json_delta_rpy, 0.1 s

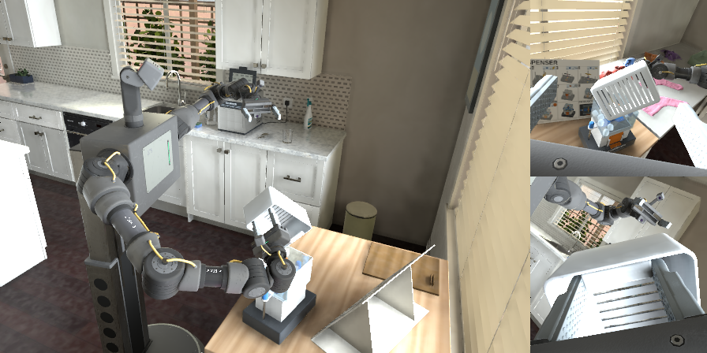R 555 -163 411, -43 84 33, 69 7 72, 59. L 465 238 615, 51 -84 -21, -86 -52 0, 110. Base. Camera 743 -1147 1016, -17 89 -42, 98 20 4

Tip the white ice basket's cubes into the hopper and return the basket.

{"right": {"position": {"x": 0.0, "y": -1.9, "z": -0.6}, "rotation": {"roll": 0.6, "pitch": 0.3, "yaw": 0.0}, "grip": 0.41}}
